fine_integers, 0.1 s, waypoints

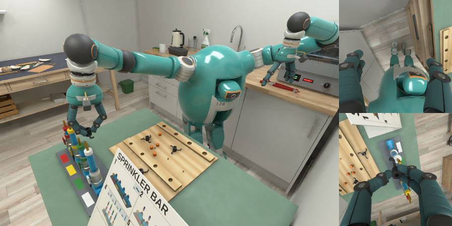R 369 -697 294, 1 -14 -99, 13 -98 14, 10, tips 0 -15 145, 12 12 145, -12 14 146. L 325 97 330, 0 0 -100, 0 -100 0, 126, tips 0 75 145, 12 -74 147, -12 -74 147. Base. Camera 868 -623 635, -79 30 -53, 35 94 2
36907,-69672,29376,29984,1958,83,1046,0,-1454,14526,1151,1224,14549,-1151,1381,14604,32493,9711,33007,31392,10,-19,12610,0,7514,14544,1151,-7403,14656,-1152,-7403,14656,0,0,0

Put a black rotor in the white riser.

37153,-69854,29322,29983,2281,80,0,0,-754,14274,1152,772,14380,-1152,745,14358,32458,9683,32966,31413,7,4,12610,0,7514,14544,1151,-7403,14656,-1152,-7403,14656,4,-5,-1
